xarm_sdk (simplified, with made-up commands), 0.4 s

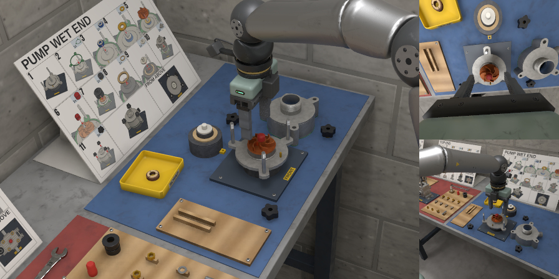R 516 -245 981, 0 0 -100, -1 -100 0, 68. Camera 71 607 1714, 43 -65 -62, -87 -49 -8
arm.set_servo_cartesian([515.9, -244.7, 981.1, -180.0, 0.0, -0.5])
arm.set_gripper_position(529)

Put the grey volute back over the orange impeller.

arm.set_servo_cartesian([603.5, -251.2, 979.7, -180.0, 0.1, -0.5])
arm.set_gripper_position(682)
